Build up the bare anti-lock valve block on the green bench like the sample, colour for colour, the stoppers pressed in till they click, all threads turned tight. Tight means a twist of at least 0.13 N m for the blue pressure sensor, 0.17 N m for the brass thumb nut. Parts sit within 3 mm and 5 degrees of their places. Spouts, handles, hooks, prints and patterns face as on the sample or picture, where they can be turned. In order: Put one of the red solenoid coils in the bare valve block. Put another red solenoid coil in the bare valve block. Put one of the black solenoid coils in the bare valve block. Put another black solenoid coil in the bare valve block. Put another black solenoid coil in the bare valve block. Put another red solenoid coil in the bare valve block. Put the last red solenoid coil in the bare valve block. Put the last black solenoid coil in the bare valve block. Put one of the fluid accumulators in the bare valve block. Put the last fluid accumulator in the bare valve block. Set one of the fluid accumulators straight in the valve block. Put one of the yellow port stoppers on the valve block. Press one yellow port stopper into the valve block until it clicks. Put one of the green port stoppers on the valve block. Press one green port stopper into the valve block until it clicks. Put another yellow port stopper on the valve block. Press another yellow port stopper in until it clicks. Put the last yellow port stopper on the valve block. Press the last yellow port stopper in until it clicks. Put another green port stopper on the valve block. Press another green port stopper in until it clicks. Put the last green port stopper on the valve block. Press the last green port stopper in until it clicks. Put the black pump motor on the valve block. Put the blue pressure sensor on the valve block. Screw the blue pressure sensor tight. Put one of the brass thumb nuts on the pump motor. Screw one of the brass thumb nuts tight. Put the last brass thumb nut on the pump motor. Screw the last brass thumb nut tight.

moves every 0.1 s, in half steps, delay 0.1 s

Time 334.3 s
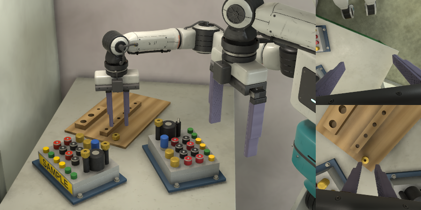C528 R471711602501600500599499513034e538650634 L539642477500600500541500409128e605587441

R496524502
hold
R500500500
hold
hold
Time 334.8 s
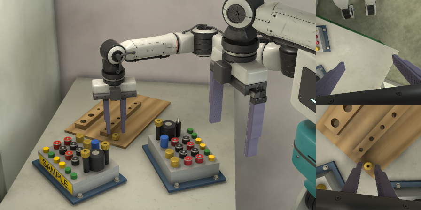C528 R470716603500600500599500517034e538651633 L539642477500600500541500409128e605587441

R499508498
R499516498498500501500
R499518498
R500516500
R500518500
R500518500
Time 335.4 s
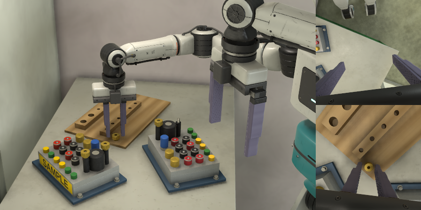C528 R470719602500600499599500517034e538652633 L540642477500600500541500409128e605587441

R500510500
hold
R500500500500500500479
hold
hold
hold
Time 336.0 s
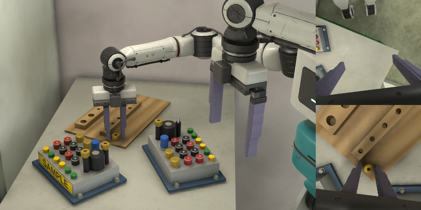C528 R469721602500600499599500517034e538653633 L539642477500600500541500409128e605587441

hold
hold
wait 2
R500484500500498500500
R502466499500496500500
R510448497500490500500
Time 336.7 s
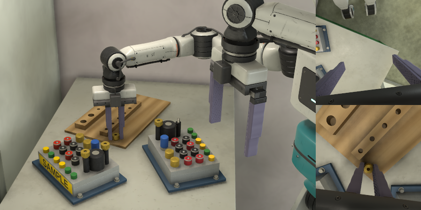C528 R470719602500600500598500518023e538652634 L539642477500600500541500409128e605587441

R522436495500482500500
R540428490500476500500
R559428487500474500500
R573436484500472500500
R583444481501472497500
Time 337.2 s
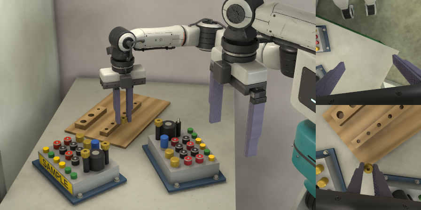C528 R480701600499600500593501537023e545647641 L539642477500600500541500409128e605587441

R586452479501472497500
R588458478499472498500
R591464476498472496500
R592468478500472496500
R584478480501474497500
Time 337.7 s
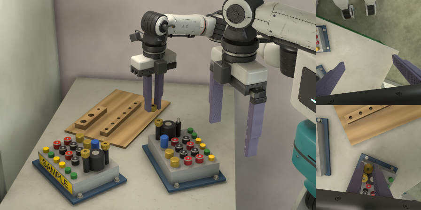C528 R504689594499600500580501560023e553644648 L540642477500600500541500409128e605587441

R572490482499480498500
R550504487499486498500
R528514492499490498500
R512524496499494498500
R504528498499496498500
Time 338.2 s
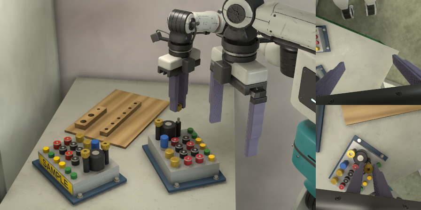C528 R518689591499600500570500572023e558643651 L540642477500600500541500409128e605587441

hold
R500506500
hold
hold
hold
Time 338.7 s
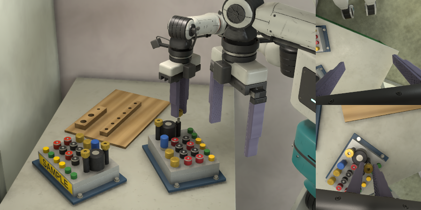C528 R518693591500600500569500572023e559643651 L539642477500600500541500409128e605587441

R500502500
R500506500
R500510500
R500510500
R500508500
R500508500
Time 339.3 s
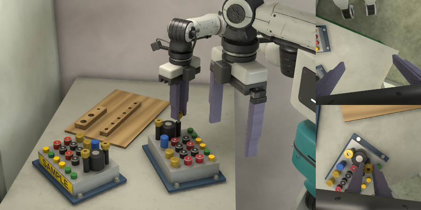C528 R518695591500600500569500572023e559643652 L539642477500600500541500409128e605587441

R500510500
R500510500
R500508500
R500508500
hold
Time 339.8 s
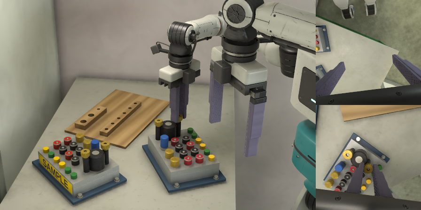C528 R518697590500600500569500572023e560643652 L540642477500600500541500409128e605587441

hold
R500500500
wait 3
R500500500500542500506
R501502502500582500500
R501502502500596500500
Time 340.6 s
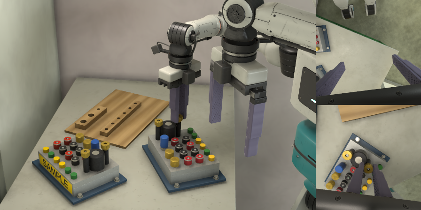C528 R518697590500600500583500556023e560643652 L539642477500600500541500409128e605587441

R501502502500598500500
R500500500500598500500
R500500500500592500500
R500500500500558500500
hold
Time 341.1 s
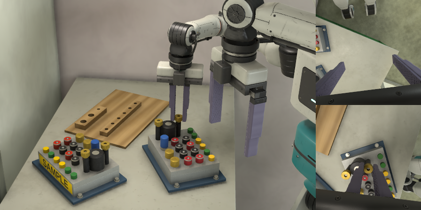C528 R518697590500600500596500474023e560643652 L539642477500600500541500409128e605587441

hold
R500500500500500500500
R500500500500500500510
R500500500500500500508
hold
hold
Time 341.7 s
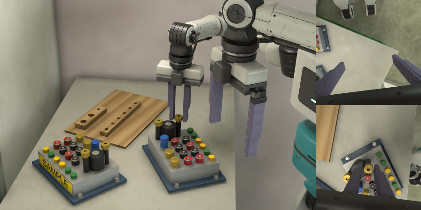C528 R518697590500600500595500470033e560643652 L539642477500600500541500409128e605587441

R500500500500492500500
R500500500500454500500
R500500500500414500500
R500500500500394500500
R500500500500390500500
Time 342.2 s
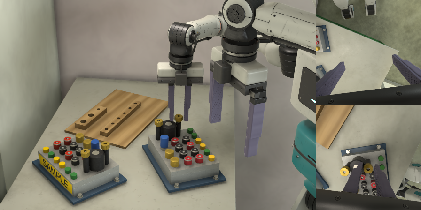C528 R518697591500600500597500524031e560643652 L539642477500600500541500409128e605587441

R500500500500388500500
R500500500500388500500
R500500500501390502500
R500500500501390502500
R500500500500390500500
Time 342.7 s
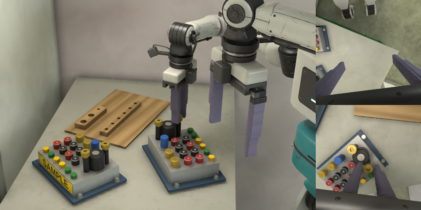C528 R518697590500600500528500596031e560643652 L540642477500600500541500409128e605587441

R500500500500390500500
R500500500500390500500
R500500500500390500500
R500500500500390500500
R500500500500388500500
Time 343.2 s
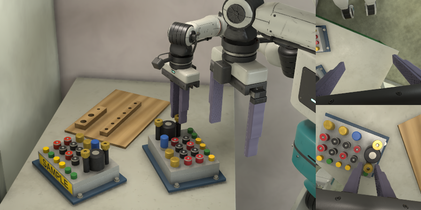C528 R518697590500600500432500573031e560644652 L539642477500600500541500409128e605587441

R500500500500388500500
R500500500500390500500
R500500500500390500500
R500500500500390500500
R500500500500390500500
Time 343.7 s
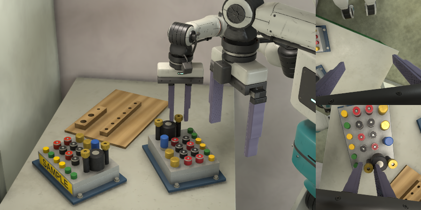C528 R518697590500600500402500478031e560644652 L539642477500600500541500409128e605587441

R500500500500390500500
R500500500500390500500
R500500500500390500500
R500500500500390500500
R500500500501388502500
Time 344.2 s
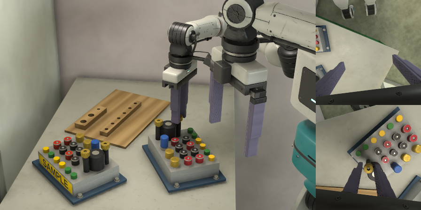C528 R518697590500600499469499405031e560644652 L539642477500600500541500409128e605587441

R500500500501388502500
R500500500500390500500
R500500500500390500500
R500500500500398500500
R500500500500436500500
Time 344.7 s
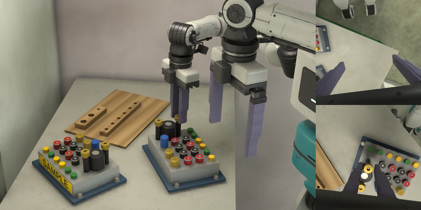C528 R518697590500600499565500424031e560644652 L539642477500600500541500409128e605587441

R500500500500476500500
hold
R500500500501500502488
hold
hold
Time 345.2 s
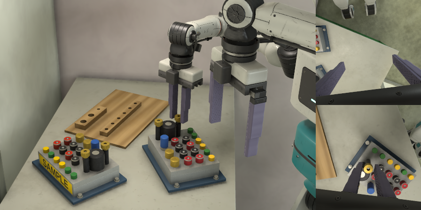C528 R518697590499600500573500432031e560644652 L540642477500600500541500409128e605587441

hold
hold
hold
R500500500500508500500
R500500500499548498500
R500500500499588498500
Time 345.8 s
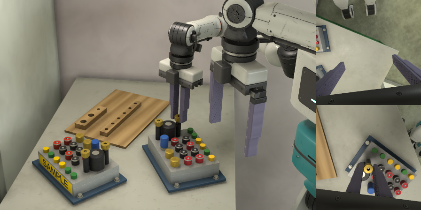C528 R518697590499600500568500427023e560644652 L540642477500600500541500409128e605587441

R500500500500606500500
R500502500500610500500
R500502500499610498500
R500502500499610498500
R500502500500610500500
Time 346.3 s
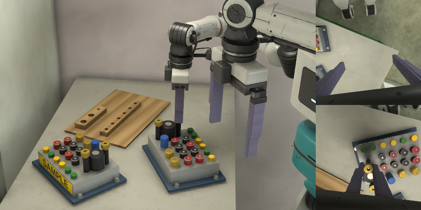C528 R518697590500600500475500403023e559644652 L540642477500600500541500409128e605587441

R500502500500612500500
R500502500500612500500
R500502500500610500500
R500502500498610501500e504494503
R500502500498610501500
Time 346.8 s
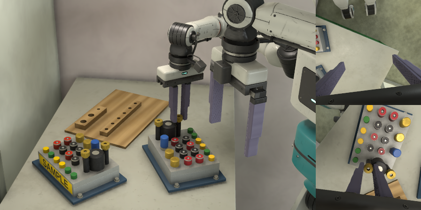C528 R518697590500600500404500472023e559644652 L540642477500600500541500409128e605587441

R500502500500610500500
R500502500499610498500
R500502500500612500500
R500502500500612500500
R500502500500610500500
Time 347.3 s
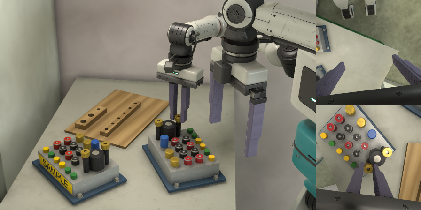C528 R518697590500600500428500569023e559644652 L540642477500600500541500409128e605587441

R500502500500610500500
R500502500500610500500
R500502500498610501500
R500502500500610500500
R500502500500612500500
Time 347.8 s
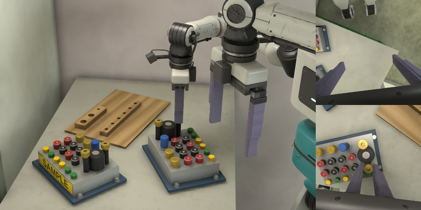C528 R518697590500600500523500597023e559644652 L540642477500600500541500409128e605587441

R500502500500612500500
R500502500500610500500
R500502500500610500500
R500502500498610501500
R500502500498610501500
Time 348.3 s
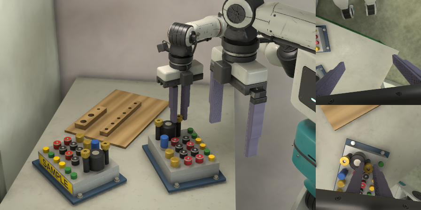C528 R518697590500600500596500529023e560644652 L540642477500600500541500409128e605587441

R500502500500604500500
R500502500499564498500
R500500500500522500500
R500500500500504500500
hold
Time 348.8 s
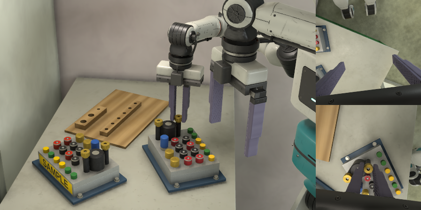C528 R518697590500600500595500470023e559644652 L540642477500600500541500409128e605587441

R500500500500500500510
R500500500500500500508
hold
hold
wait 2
R500500500500492500500
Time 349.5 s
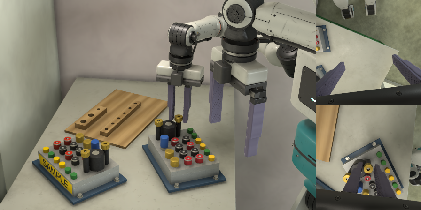C528 R518697590500600500595500470031e560644652 L540642477500600500541500409128e605587441

R500500500500454500500
R500500500500412500500
R500500500500392500500
R500500500500390500500
R500500500500390500500
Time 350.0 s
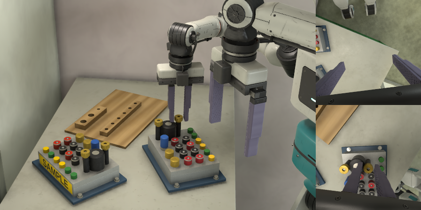C528 R518697590500600500594500534031e559644652 L540642477500600500541500409128e605587441

R500500500500390500500
R500500500500390500500
R500500500501390502500
R500502500501388502500
R500500500500388500500
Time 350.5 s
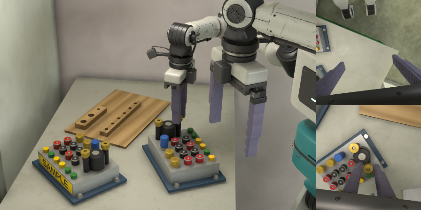C528 R518697590500600500518500598031e559644652 L539642477500600500541500409128e605587441

R498500501500390500500
R498500501500390500500
R500500500500390500500
R500500500500390500500
R500500500500390500500
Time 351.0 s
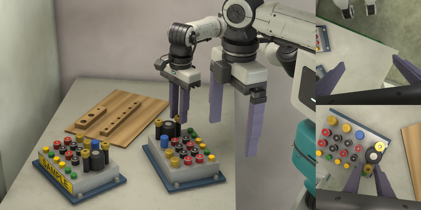C528 R518697590500600500424500565031e559644652 L540642477500600500541500409128e605587441

R500500500500388500500
R500500500500388500500
R500500500500390500500
R500500500500390500500
R500500500500390500500
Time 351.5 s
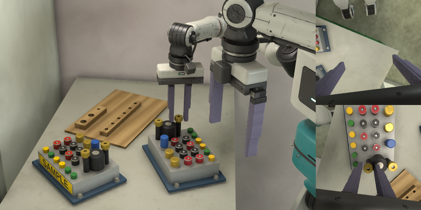C528 R518697590500600500406500467031e560644652 L540642477500600500541500409128e605587441

R500500500500390500500
R500500500500390500500
R500500500500390500500
R500500500500388500500
R500500500501388502500
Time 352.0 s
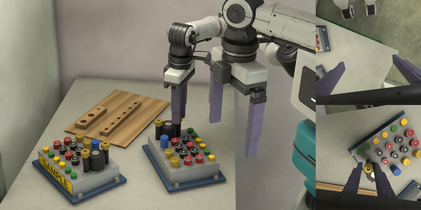C528 R518697590500600499480499402031e560644652 L540642477500600500541500409128e605587441

R500500500501390502500
R500500500500390500500
R500500500502398499500
R500500500500436500500
R500500500500476500500
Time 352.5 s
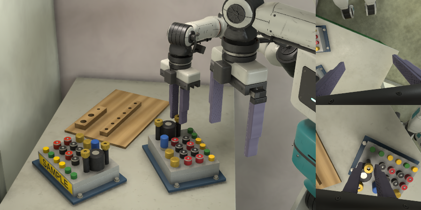C528 R518697590500600500570500429031e559645652 L539642477500600500541500409128e605587441

hold
R500500500501500502488
hold
hold
hold
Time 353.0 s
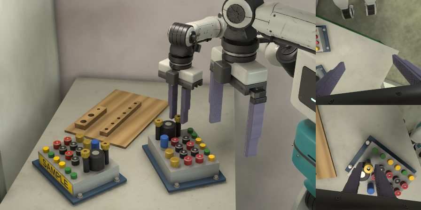C528 R518697590499600500574500432031e559645652 L540642477500600500541500409128e605587441

hold
hold
hold
hold
R500500500500508500500
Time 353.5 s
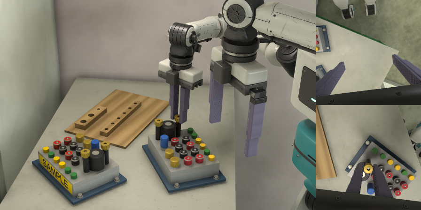C528 R518697590500600500574500432023e559645652 L540642477500600500541500409128e605587441

R500500500500548500500
R500500500500588500500
R500500500499606498500
R500500500499610498500
R500500500500610500500
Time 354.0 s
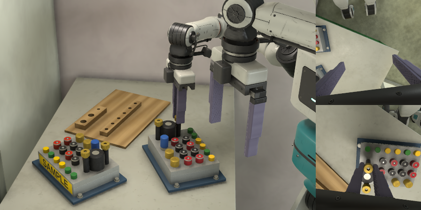C528 R518697590500600500507500400023e559645652 L540642477500600500541500409128e605587441

R500500500500610500500
R500500500500610500500
R500500500500610500500
R500500500500610500500
R500500500500612500500
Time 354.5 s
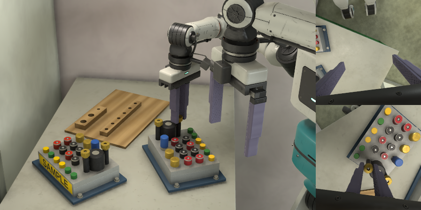C528 R518698590500600500418500443023e559645652 L539642477500600500541500409128e605587441

R500500500500612500500
R500500500500610500500
R500500500500610500500
R500500500500610500500
R500500500500610500500
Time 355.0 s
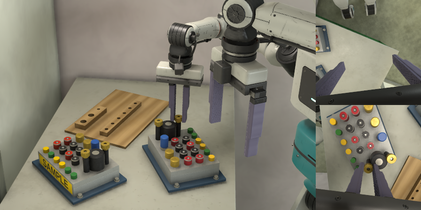C528 R518698590500600500410500543023e559645652 L540642477500600500541500409128e605587441

R500500500500612500500
R500500500500612500500
R500500500500610500500
R500500500500610500500
R500500500500610500500
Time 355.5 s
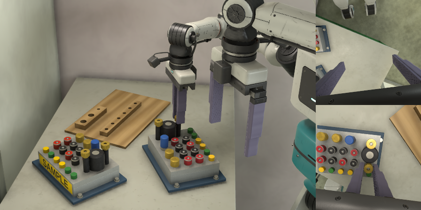C528 R518698590500600500491500600023e559645652 L540642477500600500541500409128e605587441

R500500500500610500500
R500502500500610500500
R500502500500610500500
R500502500500612500500
R500502500500612500500e502492504
